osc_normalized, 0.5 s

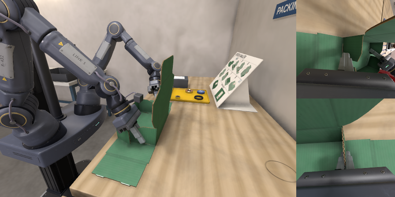R 511 -110 23, 52 0 -85, 0 -100 0, 2. L 509 144 44, 26 -67 -69, -3 -72 69, 0. Base. Camera 664 -503 359, -28 88 -38, 95 30 -2

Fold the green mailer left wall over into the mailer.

[0.002, 0.000, -0.001, 0.000, 0.000, 0.000, 1.00, -0.063, 0.722, 0.094, 0.025, 0.255, -0.219, 1.00, 0.000, 0.000, 0.000]
